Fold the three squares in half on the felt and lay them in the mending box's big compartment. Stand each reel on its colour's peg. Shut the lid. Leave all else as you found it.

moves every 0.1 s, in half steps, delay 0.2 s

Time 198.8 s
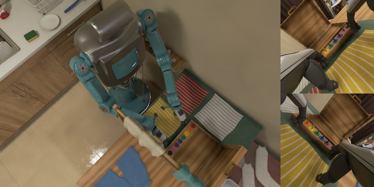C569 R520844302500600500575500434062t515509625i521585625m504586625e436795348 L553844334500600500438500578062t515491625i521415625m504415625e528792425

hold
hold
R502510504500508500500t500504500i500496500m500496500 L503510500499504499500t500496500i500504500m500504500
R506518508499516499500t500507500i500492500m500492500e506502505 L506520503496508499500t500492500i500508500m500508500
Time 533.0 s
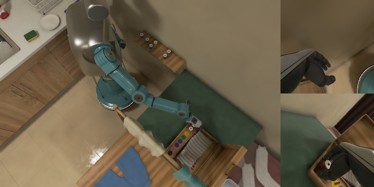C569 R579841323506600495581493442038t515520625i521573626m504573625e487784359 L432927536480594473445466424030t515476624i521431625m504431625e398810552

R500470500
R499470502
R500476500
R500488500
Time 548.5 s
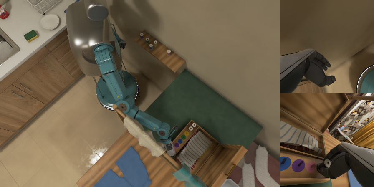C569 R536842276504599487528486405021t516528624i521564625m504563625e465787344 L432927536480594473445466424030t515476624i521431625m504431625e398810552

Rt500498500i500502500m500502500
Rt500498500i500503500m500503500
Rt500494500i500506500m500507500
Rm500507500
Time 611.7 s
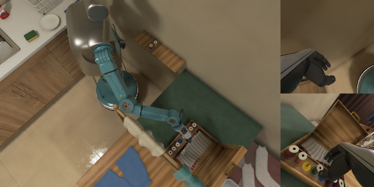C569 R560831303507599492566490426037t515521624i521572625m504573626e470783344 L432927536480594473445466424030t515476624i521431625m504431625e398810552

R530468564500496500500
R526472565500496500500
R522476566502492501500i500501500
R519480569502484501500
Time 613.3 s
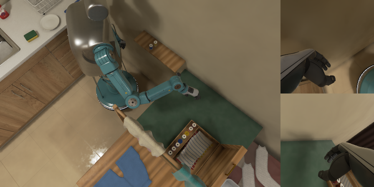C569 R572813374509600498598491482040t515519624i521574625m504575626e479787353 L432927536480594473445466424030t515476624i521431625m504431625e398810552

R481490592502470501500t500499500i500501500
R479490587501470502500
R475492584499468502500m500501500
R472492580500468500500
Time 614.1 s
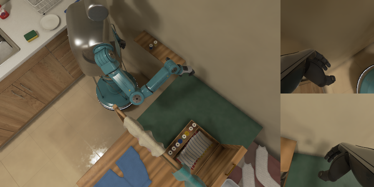C569 R562809410507600502596492527042t515518624i521575625m504576626e482790360 L432927536480594473445466424030t515476624i521431625m504431625e398810552

R454498554500464500500
R452498553500464500500
R452500555502464501500
R450500557502464501500
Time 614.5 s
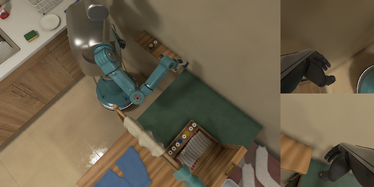C569 R553809421507600503587493549042t515518624i521575625m504576626e482791360 L432927536480594473445466424030t515476624i521431625m504431625e398810552

R447498558499464502500
R448498556499464502500
R448498556502462501500
R448498554502464501500
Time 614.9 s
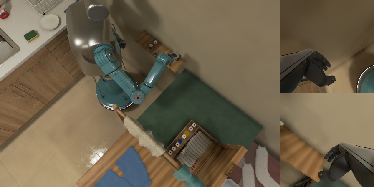C569 R541809435505600505569493572042t515518624i521575625m504576626e483792362 L432927536480594473445466424030t515476624i521431625m504431625e398810552

R448498554500464500500
R450500555500464500500
R451500551500464500500
R454500548499464502500
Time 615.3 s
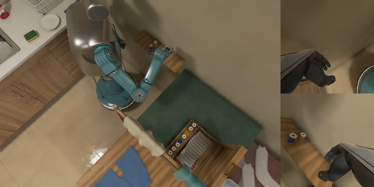C569 R531808445504600506549493587042t515518624i521575625m504576626e485793366 L432927536480594473445466424030t515476624i521431625m504431625e398810552

R456500546499462502500
R459498545502462501500
R462500542502466501500
R465502538500472500500
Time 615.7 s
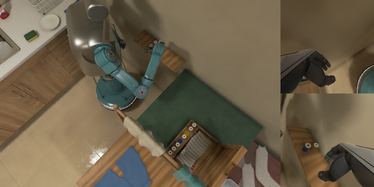C569 R520808457502600507520493598042t515518624i521575625m504576626e488794372 L432927536480594473445466424030t515476624i521431625m504431625e398810552

R468504535500478500500
R468506533500480500500
R471508532500482500500
R473510530500482500500
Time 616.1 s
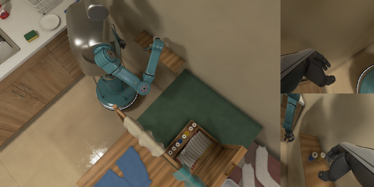C569 R514809464501600507504493600042t515518624i521575625m504576626e490794378 L432927536480594473445466424030t515476624i521431625m504431625e398810552

R473512530500482500500
R476512527500482500500
R479512523500482500500
R488508513
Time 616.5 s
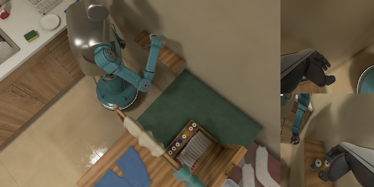C569 R508811470500600507490493599042t515518624i521575625m504576626e491796384 L432927536480594473445466424030t515476624i521431625m504431625e398810552

R495504505
hold
hold
R500510500
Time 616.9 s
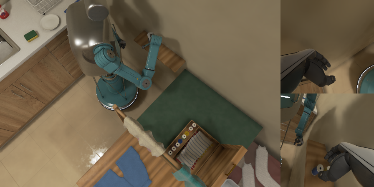C569 R505813473500600507484493598042t515518624i521575625m504576626e492796385 L432927536480594473445466424030t515476624i521431625m504431625e398810552

R500520500
R500524500
R500522500
R500522500
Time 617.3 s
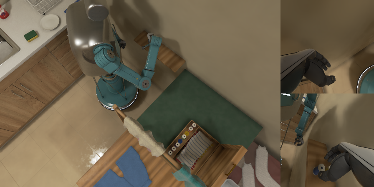C569 R505817473499600507484493598042t515518624i521575625m504576626e490797385 L432927536480594473445466424030t515476624i521431625m504431625e398810552

R500524500
R501524498
R500522500
R500512500
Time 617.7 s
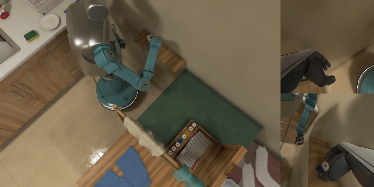C569 R506822473499600507484493598042t515518624i521575625m504576626e488799384 L432927536480594473445466424030t515476624i521431625m504431625e398810552

R500504500
hold
Rt500505500i500495500m500494500
hold
Rt500505500i500495500m500494500
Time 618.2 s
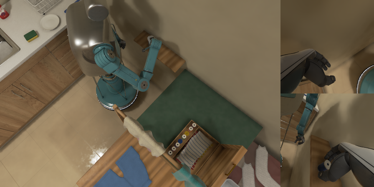C569 R505823473499600507484493598038t515520624i521573625m504573626e488799384 L432927536480594473445466424030t515476624i521431625m504431625e398810552

Rt500505500i500495500m500494500
Rt500504500i500495500m500494500
Rt500504500i500495500m500494500
Rt500505500i500495500m500494500
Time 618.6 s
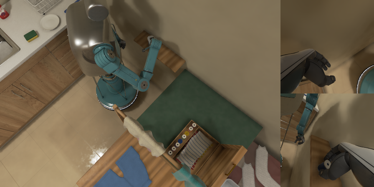C569 R505823473499600507484493598025t515525625i521567625m504565626e488799384 L432927536480594473445466424030t515476624i521431625m504431625e398810552

Rt500505500i500495500m500494499
Rt500500499i500495500m500499499
Rt500504499i500499500m500498499
Rt501509498i499497499m500497499
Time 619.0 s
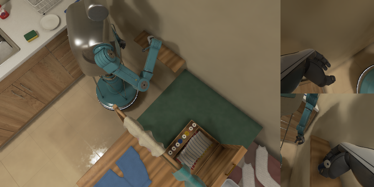C569 R505823473499600507484493598022t515526625i522562626m504563626e488799384 L432927536480594473445466424030t515476624i521431625m504431625e398810552

Rt501511498m500496499
Rt501508499
Rt500507498
hold
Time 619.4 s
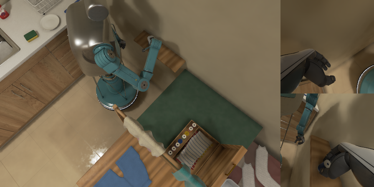C569 R505823473499600507484493598020t515528625i521563626m504563626e488799384 L432927536480594473445466424030t515476624i521431625m504431625e398810552

hold
R499488498
R497478495
R500474494
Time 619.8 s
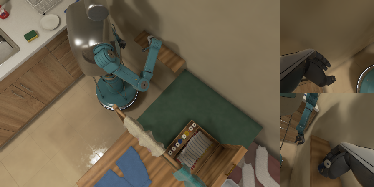C569 R505821472500600507484493598020t515528624i521563626m504562626e488799384 L432927536480594473445466424030t515476624i521431625m504431625e398810552

R502476492
R514474479499510502500
R528474466499522502500
R542480451500526500500
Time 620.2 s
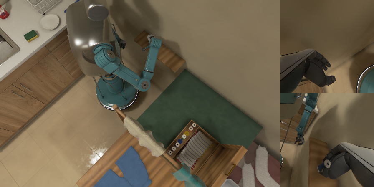C569 R507815469499600507489493599020t515528624i521563626m504562626e489797382 L432927536480594473445466424030t515476624i521431625m504431625e398810552

R550486445500526500500e487492457
R550492445500530500500
R545498450500534500500
R542500451500534500500
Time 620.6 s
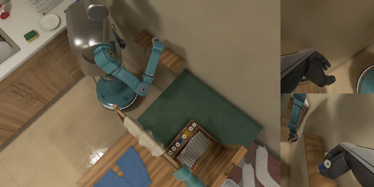C569 R517813458501600507511493599020t515528624i521563626m504562626e487795373 L432927536480594473445466424030t515476624i521431625m504431625e398810552

R544500452500534500500
R544500452500534500500
R544500454500534500500
R544500454500536500500
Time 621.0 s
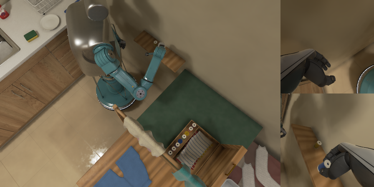C569 R525813448502600507533493594020t515528624i521563626m504562626e484793366 L432927536480594473445466424030t515476624i521431625m504431625e398810552

R544500452498536499500
R542500453498534499500
R542502453501534498500
R544500454501534498500
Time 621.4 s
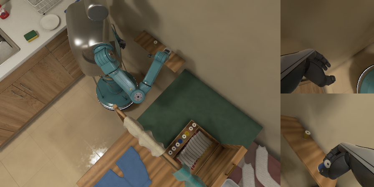C569 R535813438503600506556493583020t515528624i521563626m504562626e481792361 L432927536480594473445466424030t515476624i521431625m504431625e398810552

R544500452500534500500
R542500453500534500500
R542500453498536499500t499507499m500497499
R540500453498536499500
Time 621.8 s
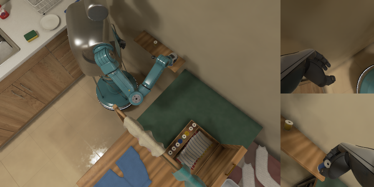C569 R544813428505600506575492566020t515528624i521563626m504562626e479791358 L432927536480594473445466424030t515476624i521431625m504431625e398810552

R540500451500534500500
R540500451500534500500i500496498
R540500451500534500500
R538500452498534499500
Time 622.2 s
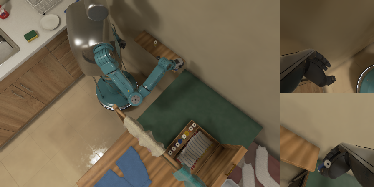C569 R553813417506600504590493544020t514527625i521563625m504563626e479791357 L432927536480594473445466424030t515476624i521431625m504431625e398810552

R538500452498534499500
R535500447500532500500
R532500442500528500500
R526502433499524498500
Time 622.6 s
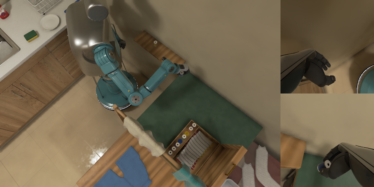C569 R561813406506600502598493520020t514527625i521563625m504562626e480790358 L432927536480594473445466424030t515476624i521431625m504431625e398810552

R523502432499522498500
R512502456500514500500
hold
hold
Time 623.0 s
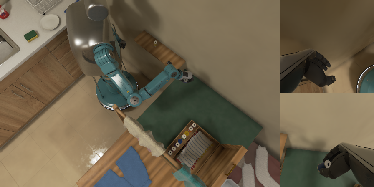C569 R565813394507600501600493505020t514527625i521563625m504562626e478789355 L432927536480594473445466424030t515476624i521431625m504431625e398810552

R500500500
Re500506506
Re499522520
Re496536536
Re498542547
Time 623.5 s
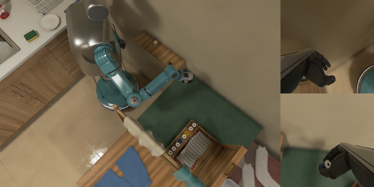C569 R565813393507600501600493505020t514527625i521563625m504562626e478791357 L432927536480594473445466424030t515476624i521431625m504431625e398810552

Re499540551
Re499534549
hold
Rt502507498
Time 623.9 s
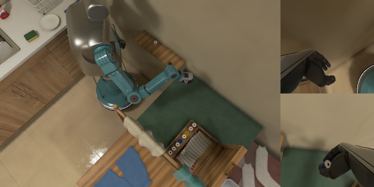C569 R565813394507600501600493505020t514527625i521563625m504562626e478799367 L432927536480594473445466424030t515476624i521431625m504431625e398810552

hold
hold
hold
R498500460500510500500
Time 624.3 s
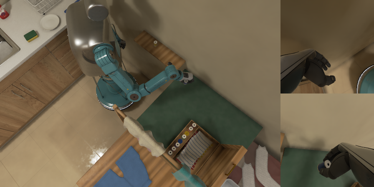C569 R565813394507600501600493505020t515527624i521563625m504562626e478800368 L432927536480594473445466424030t515476624i521431625m504431625e398810552

R497502420500518500500
R496502406500520500500
R496502408500520500500
R497504410498522499500
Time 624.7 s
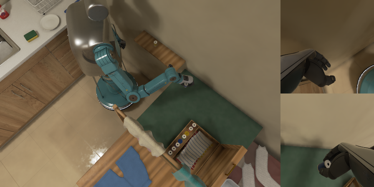C569 R565814383507600500600493497020t515527624i521563625m504562626e475799363 L432927536480594473445466424030t515476624i521431625m504431625e398810552

R497506412498522499500
R494506414500522500500t499507499
R493506417500520500500
R495508420498520499500
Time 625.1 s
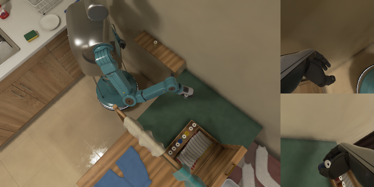C569 R564815361507600499598493479020t515527624i521563625m504562626e471797358 L432927536480594473445466424030t515476624i521431625m504431625e398810552

R494508422498522501500
R494508424500522500500
R495510426500522500500
R494510430498520499500
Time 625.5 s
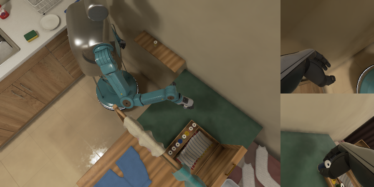C569 R562816344507600498593493464020t514527625i521563625m504562626e468796355 L432927536480594473445466424030t515476624i521431625m504431625e398810552

R492510431498520499500
R491512433500522500500
R492512436500522500500
R492510438498520499500
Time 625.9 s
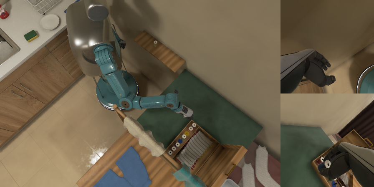C569 R560819329506600497586493450020t514527625i521563625m504562626e468795353 L432927536480594473445466424030t515476624i521431625m504431625e398810552

R490510437498520499500
R489512441500516500500
R490514444500510500500
R492516446498506499500
